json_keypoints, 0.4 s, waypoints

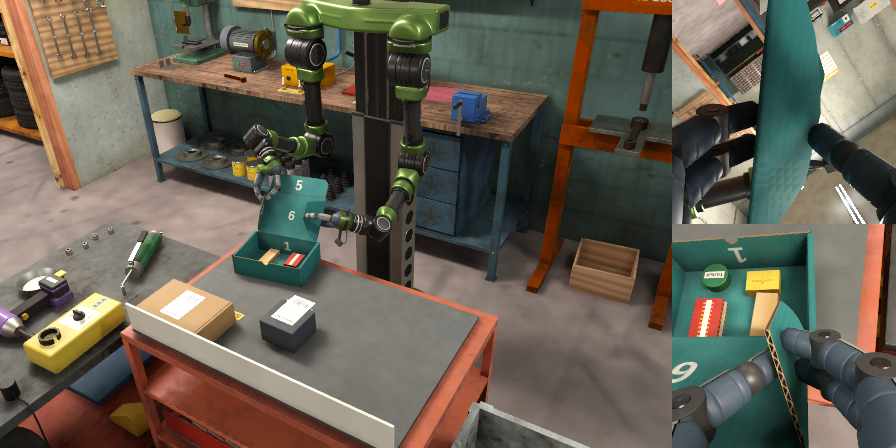R 479 -115 1017, 63 27 -72, 35 -94 -5, 0, tips 0 -6 143, 12 6 145, -12 13 148. L 440 58 973, 26 -96 -5, 74 16 65, 29, tips 0 24 144, 12 -22 146, -12 -22 146. Base. Camera 1722 1178 1968, -67 -53 -52, -60 80 -4
{"right": {"points": [402.7, -147.7, 1103.7, 475.1, -105.5, 1017.2, 482.1, -124.2, 1016.2], "thumb": [0.0, -6.1, 142.8], "index": [11.5, 5.6, 145.4], "middle": [-11.5, 12.6, 148.0]}, "left": {"points": [408.8, 173.9, 978.8, 457.8, 62.0, 988.4, 421.9, 54.1, 956.7], "thumb": [0.0, 23.6, 144.4], "index": [11.5, -22.0, 145.7], "middle": [-11.5, -22.0, 145.8]}, "base": [0.0, 0.0, 0.000]}

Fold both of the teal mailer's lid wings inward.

{"right": {"points": [403.2, -147.5, 1103.3, 475.4, -105.0, 1016.7, 482.4, -123.7, 1015.7], "thumb": [0.0, 12.9, 130.8], "index": [11.5, -8.6, 138.6], "middle": [-11.5, -4.3, 141.5]}, "left": {"points": [414.8, 172.9, 981.6, 452.1, 57.0, 981.7, 419.9, 54.1, 955.3], "thumb": [0.0, 19.6, 144.4], "index": [11.5, -20.0, 145.7], "middle": [-11.5, -20.0, 145.8]}}
